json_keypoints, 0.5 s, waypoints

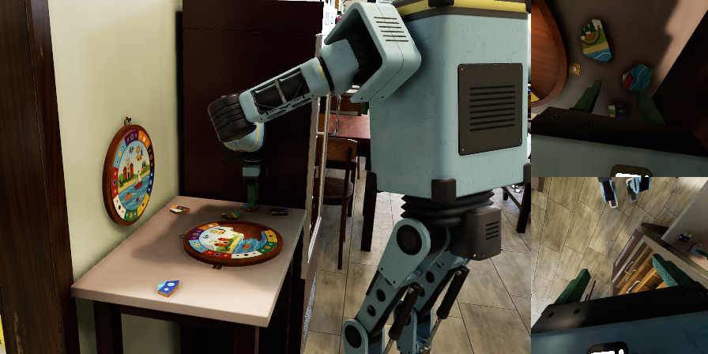R 286 -89 330, 0 0 -100, 0 100 0, 110. L 411 291 46, -3 -3 -100, 77 -63 0, 63. Base. Camera -816 1038 569, 80 -52 -30, -53 -85 4
{"right": {"points": [286.1, -88.8, 449.9, 286.1, -153.8, 329.9, 286.2, -23.8, 329.9]}, "left": {"points": [414.0, 294.5, 165.5, 442.8, 264.9, 45.4, 378.9, 317.4, 45.7]}, "base": [0.0, 0.0, 0.000]}

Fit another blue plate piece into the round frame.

{"right": {"points": [285.8, -88.8, 450.1, 285.9, -153.8, 330.1, 286.0, -23.8, 330.1]}, "left": {"points": [442.1, 281.6, 155.0, 480.7, 266.0, 35.1, 404.5, 298.1, 35.0]}}
